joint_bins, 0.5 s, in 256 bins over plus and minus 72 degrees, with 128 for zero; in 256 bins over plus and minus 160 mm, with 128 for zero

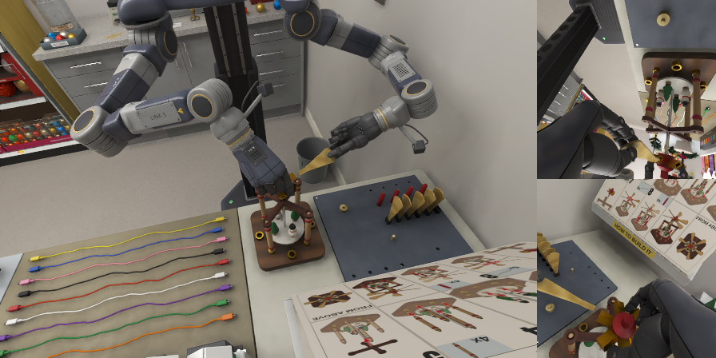R joints 23 75 -75 94 61 -70 50, 503 42 246, -14 24 -96, 91 40 -4, 34, tips 15 13 125, 15 80 126, 6 44 74, -10 40 66, -22 39 60. L joints 75 65 -85 89 125 -85 143, 443 185 240, 37 -93 -1, 59 23 78, 0, tips 15 -40 124, 24 -53 126, 6 -54 125, -10 -43 56, -22 -42 51. Torso joints 617. Base. Camera 883 -16 708, -65 5 -76, 19 98 -9

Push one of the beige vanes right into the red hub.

128 127 128 127 129 129 128 88 128 128 128 128 128 128 128 128 128 128 128 128 128 128 128 126 129 128 129 127 129 131 0 128 128 128 128 128 128 128 128 128 128 128 128 128 128 128 128 128 128 128
